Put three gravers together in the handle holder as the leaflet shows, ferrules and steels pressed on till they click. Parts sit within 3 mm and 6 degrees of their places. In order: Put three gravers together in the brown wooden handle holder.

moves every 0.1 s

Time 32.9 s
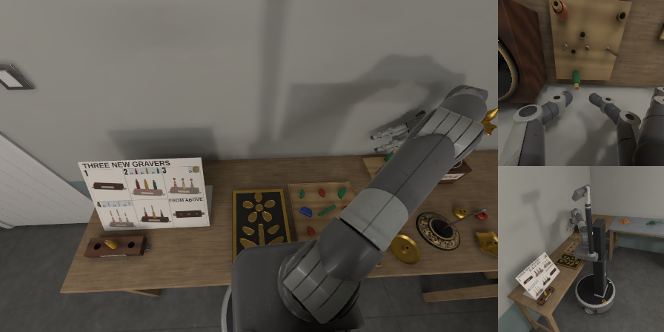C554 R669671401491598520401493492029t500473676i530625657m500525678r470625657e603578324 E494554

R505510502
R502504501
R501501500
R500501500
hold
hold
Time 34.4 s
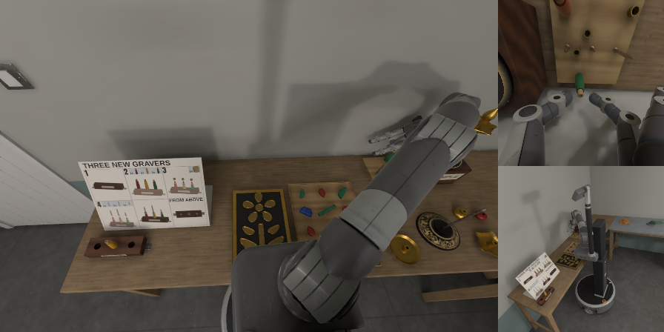C554 R670679402492598520401493492029t500473676i530625657m500525678r470625657e605584325 E494554

R500518500
R500513500
R500507500
hold
hold
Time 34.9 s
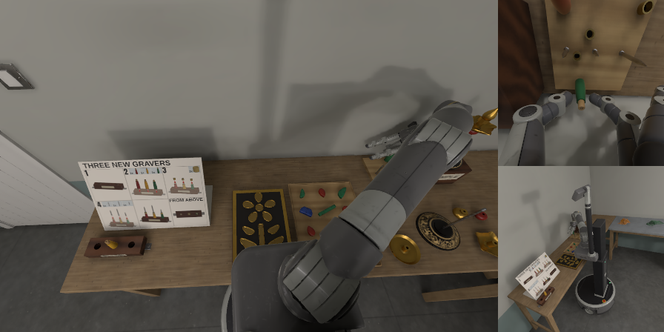C554 R670685402492598520401494492029t500473676i530625657m500525678r470625657e606586325 E494554

hold
Rt500505500m500495500
Rm500494500
Rt500505500
Rt500505500m500494500
Rt500505500m500494500
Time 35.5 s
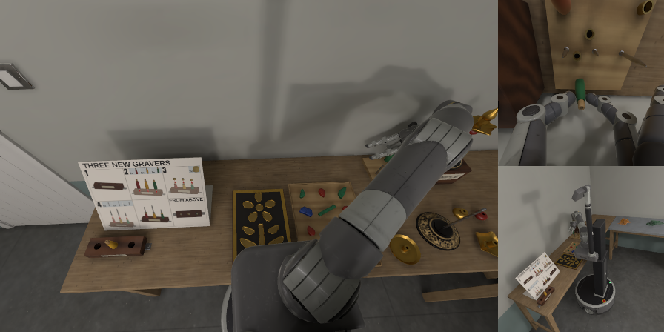C554 R670685402492598520401494492017t500478676i530625657m500518678r470625657e606586325 E494554

Rt500505500m500494500
Rt500501500m500497499
Rt500504498i500499501m500493497r500499501
Rt500506497i500495505m500489495r500495505
Rt500508497i500491507m500488495r500491507
Rt500509497i500491507m500487495r500491507
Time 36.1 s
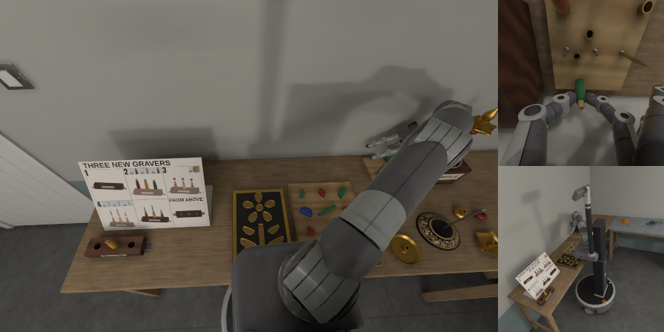C554 R670685402492598520401494492013t500480676i530620661m500516678r470620661e606586325 E494554

Ri500492506r500492506e503500496
Ri500492506r500492506e507500492
Rt500508497i500492505r500492505e509501489
Ri500492505r500492505e510502489
Ri500492505r500492505e510503489
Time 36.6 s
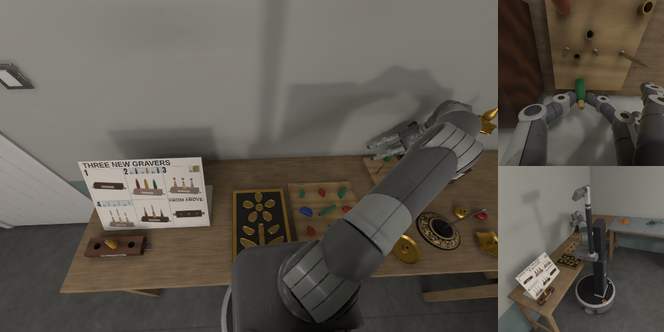C554 R670685402492598520400494492013t500480676i530607670m500516678r470607670e609587321 E494554

Ri500492505r500492505e509503490
Ri500492504r500492504e509504490
Re509505490
Re509506489
Ri500497501r500497501e509506490
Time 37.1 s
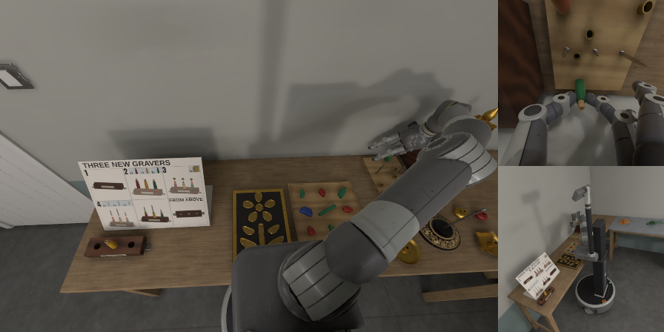C554 R670685402492598520400494492013t500480676i530598675m500516678r470598675e614589316 E494554

Re509507490
Re509508490
Re508508491
Re508510492
Re507510492
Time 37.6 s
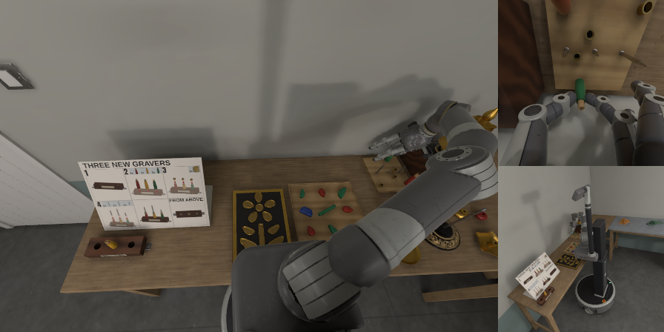C554 R670685402492598520401494492013t500480676i530596676m500516678r470596676e619593311 E494554

Re507510492
Re507511492
Re507512494
Re506512493
Re506513494
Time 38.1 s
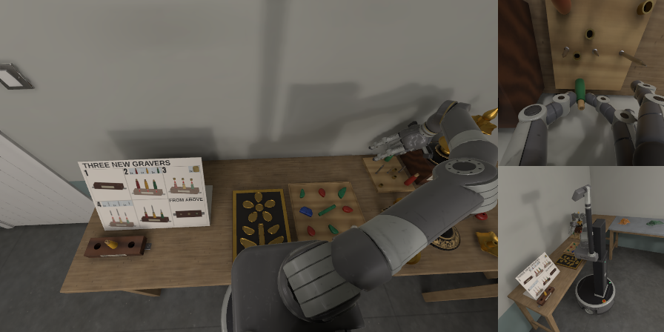C554 R670685402492598520401494492013t500480676i530596676m500516678r470596676e623599306 E494554

Re505513494
Re504512495
Re504514495
Re504516497
Re503515497
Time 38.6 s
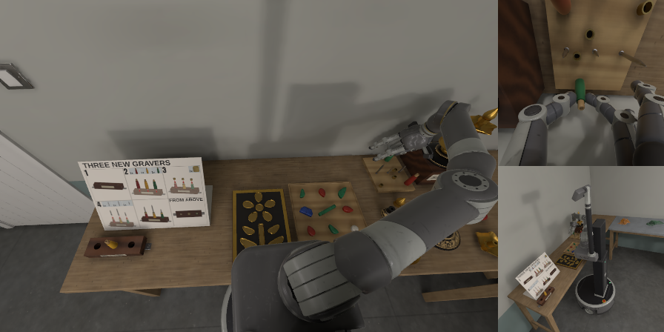C554 R670685402492598520401494492013t500480676i530596676m500516678r470596676e625607304 E494554

R499498500e503513498
R499489500e501502498
R498476499e501490498
R490459496e503477489
R480449492e505470480
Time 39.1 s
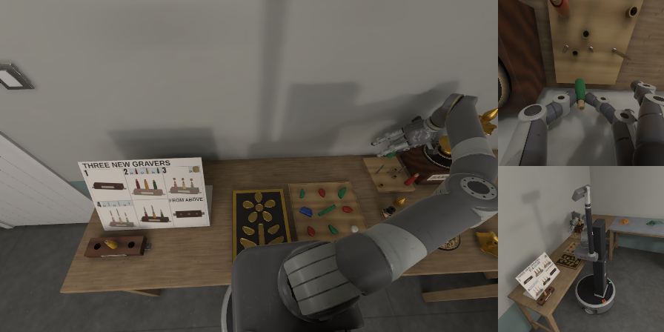C554 R668675401492598520400494492013t500480676i530596676m500516678r470596676e626605300 E494554

R469454488
R460466484
R453475481
R446480478499498501500e505485466
R440484477499497501500
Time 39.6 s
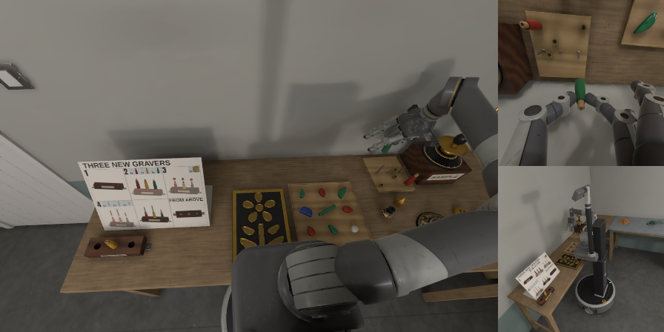C554 R646656392493598520400495491013t500480676i530596676m500516678r470596676e630591282 E494554

R437486475500496501500
R434486474500496501500e500488471
R433485473499496502500e500493477
R433486474499495502500e498491482
R433486474499495502500e497489485
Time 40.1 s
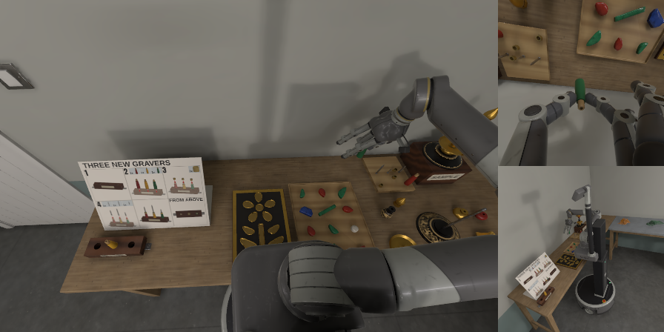C554 R610648378492598520401496484013t500480676i530596676m500516678r470596676e629585266 E494554

R433485473499495502500e497491489
R433486473499494501500e498493494
R433487474499494501500e498494499
R433487474499495502500e498494504
R433488473499495502500e498495509
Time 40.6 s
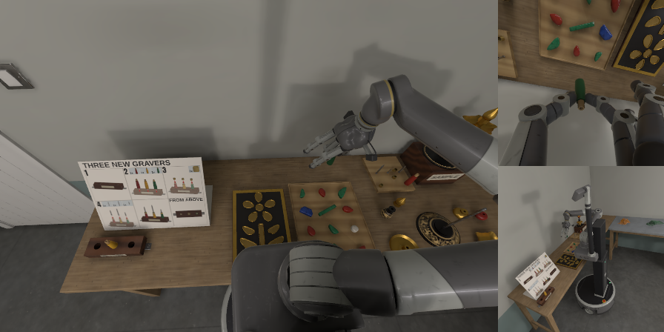C554 R574640363491598519403495475013t500480676i530596676m500516678r470596676e628580263 E494554

R432489473499494502500e497494516
R432490473499494502500e496494523
R432491473499494501500e494492530
R432491473499494501500e491491538
R431492473499494502500e488490543
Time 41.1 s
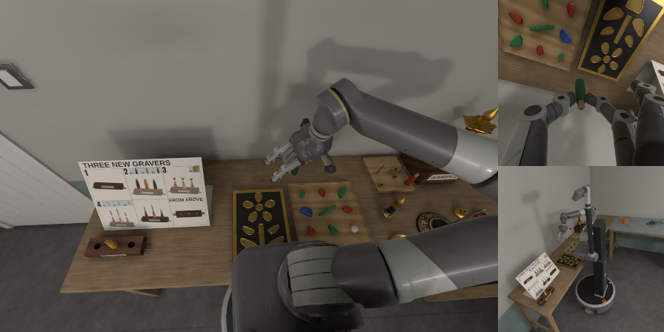C554 R538634348489598518406496466013t500480676i530596676m500516678r470596676e624574277 E494554

R431493473500494502500e482487548
R432495473499494502500e475485553
R431497473499494502500e467482556
R432500474499494502500e459480555
R434502475499494502500e452480552
